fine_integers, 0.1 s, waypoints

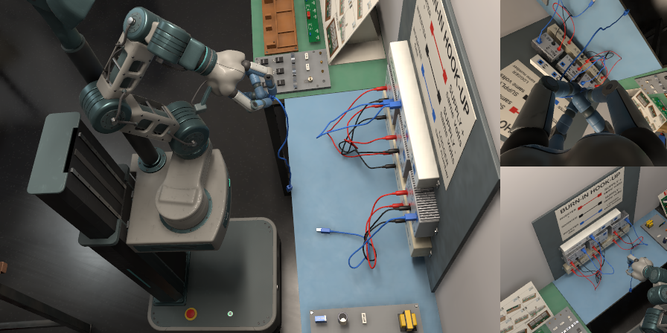R 337 125 437, 67 -2 -74, -3 100 -5, 0, tips 0 -21 155, 4 0 148, 0 -12 135, -18 0 154. Base. Camera 469 -579 1377, -15 48 -87, 99 3 -16
33652,12499,43665,-563,24053,-483,0,0,-2052,15482,421,0,14811,0,-1154,13493,-1785,0,15406,0,0,0

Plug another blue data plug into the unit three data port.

33654,12485,43619,-562,24099,-532,0,0,-351,14576,-361,0,14182,0,155,14643,371,-400,14111,12,1,-6
